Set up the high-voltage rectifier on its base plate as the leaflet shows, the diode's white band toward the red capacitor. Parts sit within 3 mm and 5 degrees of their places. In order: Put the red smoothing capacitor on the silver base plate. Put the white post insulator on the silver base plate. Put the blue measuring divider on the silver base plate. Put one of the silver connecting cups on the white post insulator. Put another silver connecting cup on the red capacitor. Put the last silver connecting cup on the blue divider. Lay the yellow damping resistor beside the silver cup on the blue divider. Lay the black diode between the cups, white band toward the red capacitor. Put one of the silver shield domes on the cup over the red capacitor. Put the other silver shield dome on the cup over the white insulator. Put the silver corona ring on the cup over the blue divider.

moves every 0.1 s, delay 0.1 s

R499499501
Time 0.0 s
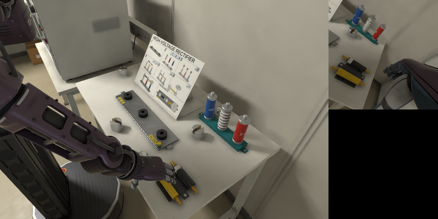C540 R491623325500600500592500540080t513490603i518589604m503590605r489590602l476588586e431526313

hold
Ri501500500r500491501l500498501
Rm501500500r500464495l502480506
Ri502500500m502500500r502446473l505455497
Rr502457456l506448473
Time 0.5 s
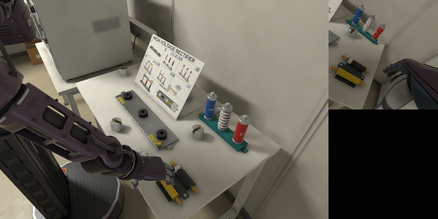C540 R491623325500600500592500540080t513490603i519589604m504590605r489553596l478566591e431526313

Rr502480463l503468461
Rl501490471
Rl500500486
Rr500500496l501500495
hold
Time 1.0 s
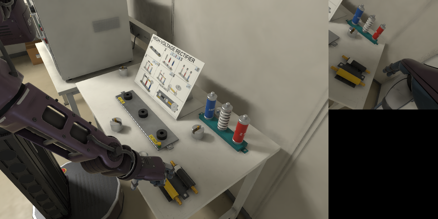C540 R491623325500600500592500540080t513489603i520589604m505590605r491533558l482532551e431526313

R500498501499500499500r500500498
R503496501499500498500r500500499
R506494501498500497500
R507492501497501497500
R508490502496501496500
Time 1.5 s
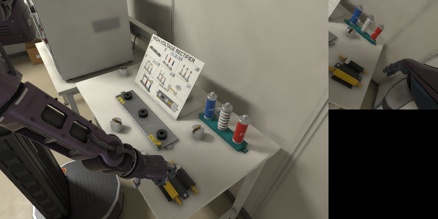C540 R493621325503600498592498539080t513489603i520589604m505590605r491533556l482533550e431525313

R509488501496501496500
R508488502496500497500
R506488502496500498500
R505487503496500498500e494498497
R503487505496499499500e493501496
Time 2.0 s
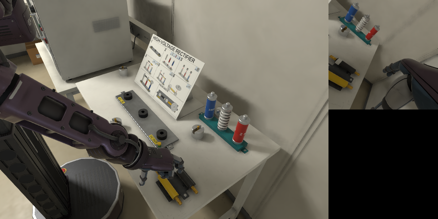C540 R498615325508599490592496539080t513489603i520589604m505590605r491533556l482533550e429523312

R500488508497498501500e492500496
R497490510498497502500e492500496
R496491513499496503500e493503496
R494492517501494504500e494503497
R493492520502493504500e495503497
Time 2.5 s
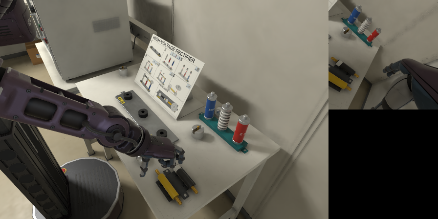C540 R496610330504599489589501546080t513489603i520589604m505590605r491533556l482533550e425524310

R492492521503492504500e495504497
R492492522504491503500e495505497
R492493522505491503500e496505497
R493493521505492502500e497505498
R494494518505493502500e497503498
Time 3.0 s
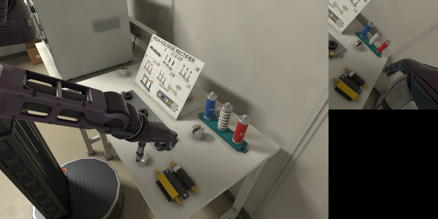C540 R492607340501600497582501558080t513489603i520589604m505590605r491533556l482533550e422526309

R496495515504494501500e499503499
R497496511503496501500e500502500
R498497507501498500500e500502499
R499498504
hold
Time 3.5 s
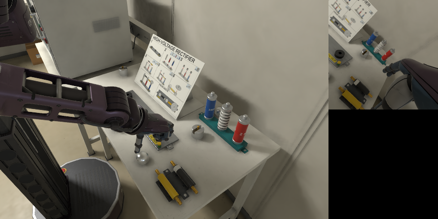C540 R491605344500600500579500562080t513489603i520589604m505590605r491533556l482533550e421527309

hold
hold
hold
R499500502
R499499503
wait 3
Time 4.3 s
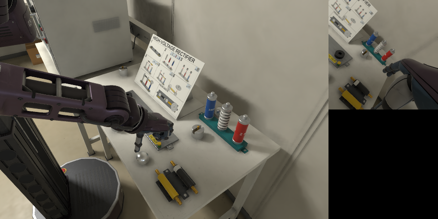C540 R491605344500600500579500562080t513489603i520589604m505590605r491533556l482533550e421527309

B500499501
B500494507
R500500501 B500485516
B500475527
B500466536
B500458544
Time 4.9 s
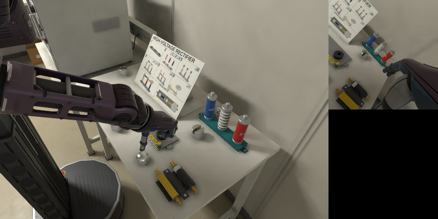C540 R498605345500600500575500566080t513489603i520589604m505590605r491533556l482533550e433527305

B500452550
B501449555
B501447558
B501448557
B501449554
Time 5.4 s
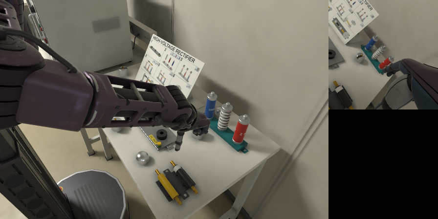C540 R523605349500600500559500581080t513489603i520589604m505590605r491533556l482533550e465527297

B501451551
B501458545
B501465538
B500474529
B499483519
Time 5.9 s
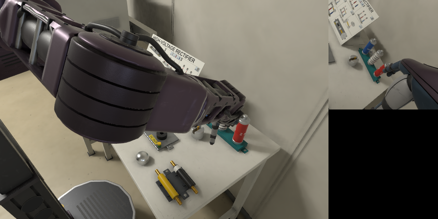C540 R541605356500600500546500589080t513489603i520589604m505590605r491533556l482533550e491526295

B500492508
hold
hold
hold
hold
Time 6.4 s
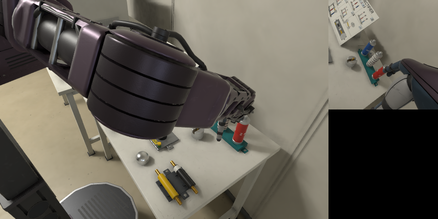C540 R541605357500600500544500590080t513489603i520589604m505590605r491533556l482533550e493527295

hold
R499501501
R499505501e500506500
R498512502e500513500
R499519501e500520500
